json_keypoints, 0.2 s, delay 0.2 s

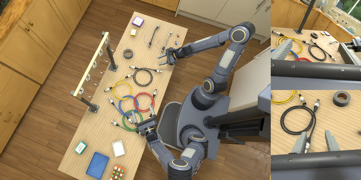R 443 -285 122, 68 29 -67, 45 -89 7, 42. L 435 112 197, 65 -75 -7, -67 -62 41, 110. Base. Camera 403 282 1222, 11 -26 -96, -93 -37 -1
{"right": {"points": [361.1, -320.0, 201.8, 428.9, -257.1, 119.3, 457.1, -312.1, 123.8]}, "left": {"points": [356.9, 202.4, 206.0, 391.7, 71.7, 224.1, 478.7, 152.2, 170.6]}, "base": [0.0, 0.0, 0.000]}

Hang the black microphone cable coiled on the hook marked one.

{"right": {"points": [422.6, -287.5, 186.3, 479.1, -228.3, 93.3, 505.8, -284.2, 94.6]}, "left": {"points": [356.7, 202.4, 206.4, 391.5, 71.6, 224.2, 478.5, 152.1, 170.8]}, "base": [0.1, 0.0, 0.000]}
